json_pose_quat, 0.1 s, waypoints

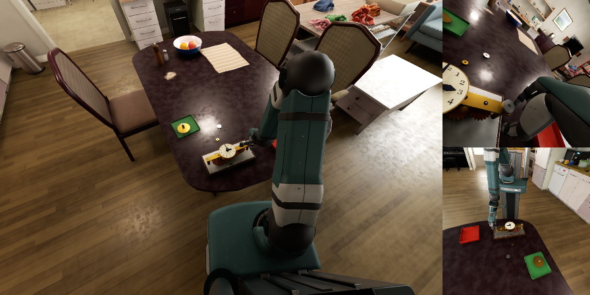R 513 -33 100, 1 0 -100, 99 -11 1, 25, tips 15 20 124, 15 77 125, 6 43 74. Base. Camera 9 167 863, 54 -4 -84, -8 -100 0
{"arm": {"position": [0.513, -0.033, 0.100], "rotation": [0.003, 0.744, 0.669, 0.002], "gripper": 0.025, "thumb": [0.015, 0.020, 0.124], "index": [0.015, 0.077, 0.125], "middle": [0.006, 0.043, 0.074]}, "base": [0.000, 0.000, 0.000]}

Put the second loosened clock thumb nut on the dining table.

{"arm": {"position": [0.523, -0.022, 0.100], "rotation": [0.009, 0.735, 0.678, 0.009], "thumb": [0.015, 0.019, 0.124], "index": [0.015, 0.075, 0.125], "middle": [0.006, 0.044, 0.073]}, "base": [0.000, 0.000, -0.001]}
